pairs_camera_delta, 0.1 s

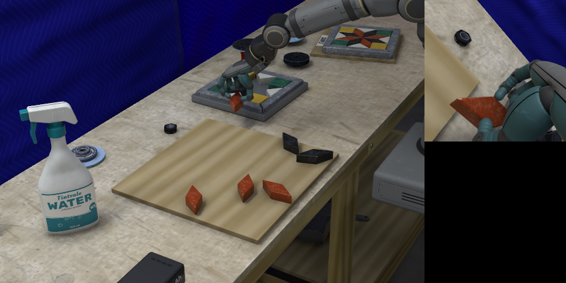R 57 -101 1667, 3 88 47, -86 -22 47, 17, tips 14 18 91, 15 58 92, 5 37 53. Base. Camera 802, -4 -87 -49

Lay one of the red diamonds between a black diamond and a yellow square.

position x=+16 y=-27 z=+53 rotation rx=+0.0 ry=+3.7 rz=+2.6 grip=-15 thumb thumb_x=+0 thumb_y=+8 thumb_z=-3 index index_x=+1 index_y=-10 index_z=-4 middle middle_x=+0 middle_y=+0 middle_z=+1 | base forward=+0 left=+0 turn_left=+0.0
